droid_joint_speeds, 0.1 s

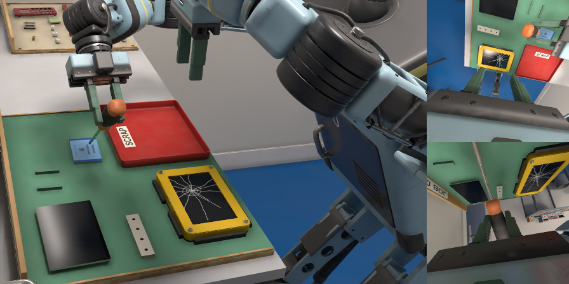R joints 106 45 -72 92 -59 68 -56, 543 -113 168, -6 76 -65, -99 -11 -3, 31. L joints 143 8 -82 86 115 -103 82, 433 -20 314, -1 0 -100, 0 -100 0, 56. Torso joints 387. Base. Camera 758 813 708, -36 -78 -52, -93 35 13

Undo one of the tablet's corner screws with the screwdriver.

[-0.78, 0.26, 0.46, 0.91, 0.48, -1.08, -0.12, 1.00, 0.00, 0.00, 0.00, 0.00, 0.00, 0.00, 0.00, 0.49, 0.000, 0.000, 0.000, 0.00]
